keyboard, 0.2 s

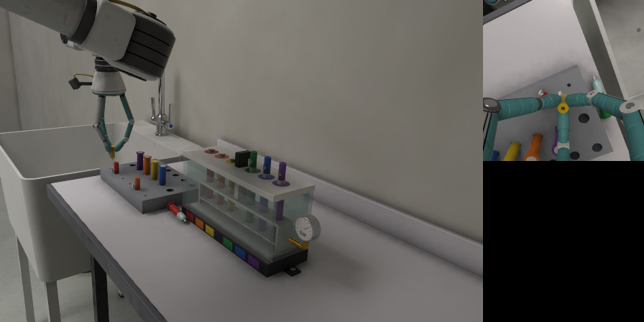R -333 314 1047, 1 100 0, 27 0 96, 7, tips 0 -10 198, 8 4 199, -10 6 199. Base. Camera 411, 2 30 95, 100 -5 0

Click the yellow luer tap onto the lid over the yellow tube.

> d29 r26 s22 x4
